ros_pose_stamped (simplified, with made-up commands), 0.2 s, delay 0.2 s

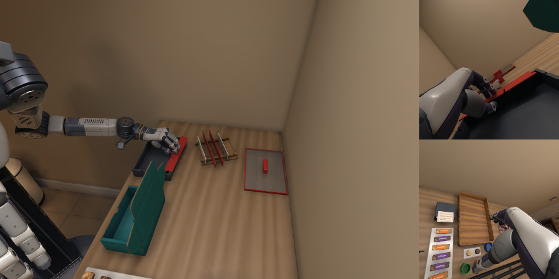R 513 91 456, 0 0 -100, 100 0 0, 96, tips 15 -12 123, 21 106 124, 4 106 125, -13 107 122, -28 104 102. L 205 567 51, 59 32 -74, -65 -35 -67, 12, tips 15 -32 125, 24 -58 126, 6 -60 126, -10 -40 66, -21 -39 59. Base. Camera 778 139 721, -50 57 -65, 75 66 0
right_pose: {position: {x: 0.5129, y: 0.0906, z: 0.4564}, orientation: {x: 0.707, y: 0.707, z: 0.000, w: 0.000}}
right_gripper: {position: 0.0960}
right_thumb: {thumb_x: 0.0149, thumb_y: -0.0120, thumb_z: 0.1231}
right_index: {index_x: 0.0211, index_y: 0.1056, index_z: 0.1242}
right_middle: {middle_x: 0.0039, middle_y: 0.1063, middle_z: 0.1253}
right_ring: {ring_x: -0.0125, ring_y: 0.1067, ring_z: 0.1216}
right_little: {little_x: -0.0281, little_y: 0.1044, little_z: 0.1022}
left_pose: {position: {x: 0.2051, y: 0.5666, z: 0.0507}, orientation: {x: -0.802, y: 0.478, z: -0.183, w: 0.308}}
left_gripper: {position: 0.0120}
left_thumb: {thumb_x: 0.0149, thumb_y: -0.0322, thumb_z: 0.1247}
left_index: {index_x: 0.0242, index_y: -0.0583, index_z: 0.1257}
left_middle: {middle_x: 0.0060, middle_y: -0.0601, middle_z: 0.1256}
left_ring: {ring_x: -0.0101, ring_y: -0.0402, ring_z: 0.0657}
left_little: {little_x: -0.0212, little_y: -0.0392, little_z: 0.0595}
base: {forward: 0.0000, left: 0.0000, turn_left: 0.000}

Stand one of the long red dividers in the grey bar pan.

right_pose: {position: {x: 0.5130, y: 0.0905, z: 0.4565}, orientation: {x: 0.707, y: 0.707, z: 0.000, w: 0.000}}
left_pose: {position: {x: 0.2049, y: 0.5666, z: 0.0508}, orientation: {x: -0.802, y: 0.477, z: -0.183, w: 0.308}}
left_gripper: {position: 0.0000}
left_thumb: {thumb_x: 0.0149, thumb_y: -0.0362, thumb_z: 0.1239}
left_index: {index_x: 0.0233, index_y: -0.0527, index_z: 0.1259}
left_middle: {middle_x: 0.0060, middle_y: -0.0562, middle_z: 0.1247}
left_ring: {ring_x: -0.0102, ring_y: -0.0401, ring_z: 0.0655}
left_little: {little_x: -0.0215, little_y: -0.0392, little_z: 0.0589}
base: {forward: 0.0001, left: -0.0001, turn_left: 0.000}
